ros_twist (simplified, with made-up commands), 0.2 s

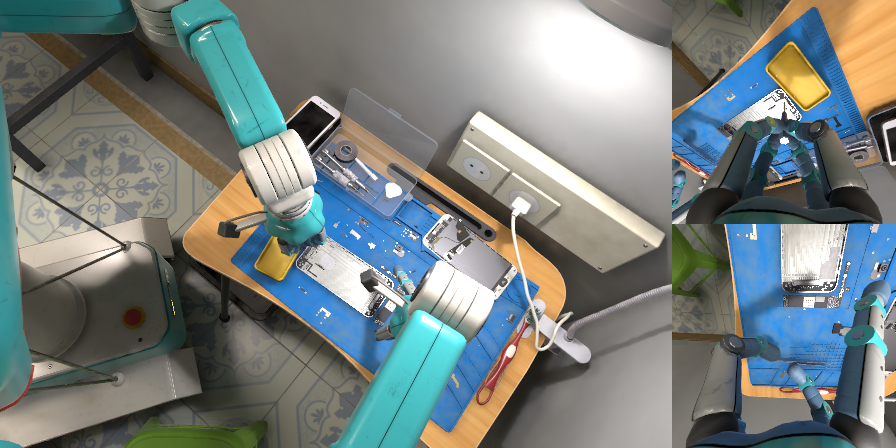R 640 -271 80, 0 0 -100, 99 -14 0, 16, tips 0 -15 111, 93 0 111, 0 14 111, -95 0 110. L 528 -90 97, 9 -6 -99, -73 68 -11, 4, tips 0 8 123, 8 0 123, 0 -9 123, -10 0 123. Base. Camera 474 -329 785, 15 33 -93, 95 -30 5

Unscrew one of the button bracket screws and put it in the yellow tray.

right_twist: {linear: {x: 0.000, y: 0.000, z: 0.000}, angular: {x: 0.00, y: 0.00, z: 0.00}}
right_gripper: {position: 0.016}
right_thumb: {thumb_x: 0.000, thumb_y: 0.000, thumb_z: 0.000}
right_index: {index_x: 0.000, index_y: 0.000, index_z: 0.000}
right_middle: {middle_x: 0.000, middle_y: 0.000, middle_z: 0.000}
right_ring: {ring_x: 0.000, ring_y: 0.000, ring_z: 0.000}
left_twist: {linear: {x: 0.002, y: 0.000, z: -0.010}, angular: {x: 0.00, y: 0.00, z: 0.00}}
left_gripper: {position: 0.000}
left_thumb: {thumb_x: 0.000, thumb_y: 0.000, thumb_z: 0.000}
left_index: {index_x: 0.000, index_y: 0.000, index_z: 0.000}
left_middle: {middle_x: 0.000, middle_y: 0.000, middle_z: 0.000}
left_ring: {ring_x: 0.000, ring_y: 0.000, ring_z: 0.000}
cmd_vel: {linear: {x: 0.000, y: 0.000}, angular: {z: 0.00}}
